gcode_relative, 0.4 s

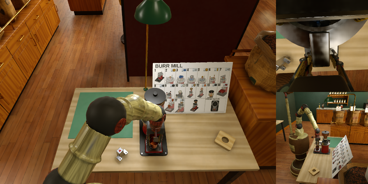R -24 -512 79, -1 0 -100, -84 -54 1, 53. Base. Camera -226 -37 1084, 36 -56 -75, -85 -53 -1

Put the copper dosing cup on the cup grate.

G91 G1 X0.3 Y0.3 Z-3.8 A0.0 B0.0 C0.0 S43.5
